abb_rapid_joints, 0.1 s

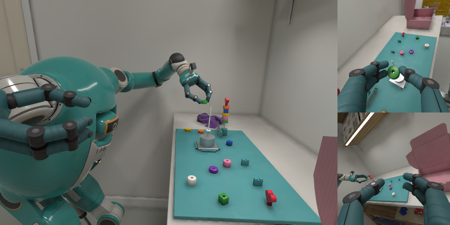R joints -28 36 86 143 -42 48 -102, 284 -377 284, 87 48 -7, 41 -81 -42, 39, tips 0 -29 145, 12 28 146, -12 28 146. L joints 66 83 -12 132 -92 61 -89, 492 147 209, 51 -60 -61, -84 -49 -23, 22, tips 0 20 145, 12 -19 145, -12 -20 146. Torso joints 368. Base. Camera 441 -626 362, -11 96 -27, 99 12 2
T_ROB_R: MoveAbsJ [-27.6,35.8,86.0,143.4,-41.8,48.3,-101.6], vmax, fine, tool0;
T_ROB_R: g_MoveTo 39.4;
T_ROB_R: Set_thumb [0.0,-28.5,145.2];
T_ROB_R: Set_index [11.5,28.0,146.2];
T_ROB_R: Set_middle [-11.5,28.0,146.2];
T_ROB_L: MoveAbsJ [65.9,82.9,-11.7,131.7,-91.8,60.6,-89.3], vmax, fine, tool0;
T_ROB_L: g_MoveTo 22.0;
T_ROB_L: Set_thumb [0.0,19.6,145.2];
T_ROB_L: Set_index [11.5,-18.7,145.5];
T_ROB_L: Set_middle [-11.5,-20.4,146.4];
Set_torso [368.4];
Set_base [0.0,0.0,0.0];

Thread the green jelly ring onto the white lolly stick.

T_ROB_R: g_MoveTo 39.8;
T_ROB_R: Set_thumb [0.0,-28.9,145.3];
T_ROB_R: Set_index [11.5,28.3,146.3];
T_ROB_R: Set_middle [-11.5,28.3,146.3];
T_ROB_L: MoveAbsJ [73.2,78.3,-18.1,129.6,-95.8,64.1,-87.6], vmax, fine, tool0;
T_ROB_L: g_MoveTo 18.4;
T_ROB_L: Set_thumb [0.0,17.5,144.7];
T_ROB_L: Set_index [11.5,-19.2,145.5];
T_ROB_L: Set_middle [-11.5,-17.3,145.4];
